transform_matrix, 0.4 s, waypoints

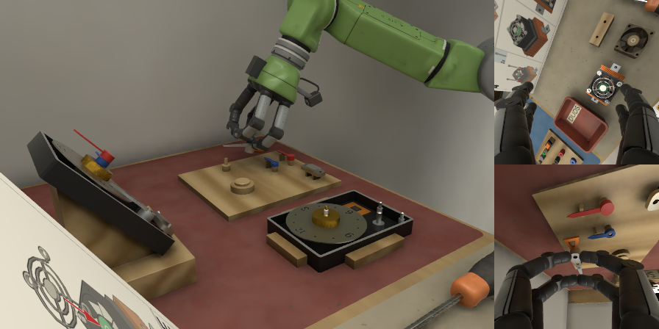R 368 -644 49, 45 -29 -85, 54 84 0, 9, tips 18 -14 131, 18 11 131, -18 7 128, -18 -6 129. L 611 -56 148, 39 -19 -90, -92 -10 -38, 126, tips 18 74 147, 18 -74 147, -18 -74 147, -18 74 147. Camera 887 -235 273, -74 -57 -37, -60 80 -3
right matrix: -0.712 0.540 0.449 0.368 0.458 0.842 -0.286 -0.644 -0.532 0.002 -0.847 0.049; gripper: 0.009; thumb: 0.018 -0.014 0.131; index: 0.018 0.011 0.131; middle: -0.018 0.007 0.128; ring: -0.018 -0.006 0.129
left matrix: 0.017 -0.919 0.395 0.611 -0.977 -0.099 -0.187 -0.056 0.211 -0.383 -0.900 0.148; gripper: 0.126; thumb: 0.018 0.074 0.147; index: 0.018 -0.074 0.147; middle: -0.018 -0.074 0.147; ring: -0.018 0.074 0.147

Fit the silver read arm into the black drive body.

right matrix: -0.713 0.539 0.448 0.368 0.458 0.842 -0.285 -0.645 -0.531 0.002 -0.847 0.055; gripper: 0.000; thumb: 0.018 -0.009 0.129; index: 0.018 0.005 0.128; middle: -0.018 0.006 0.129; ring: -0.018 -0.005 0.129
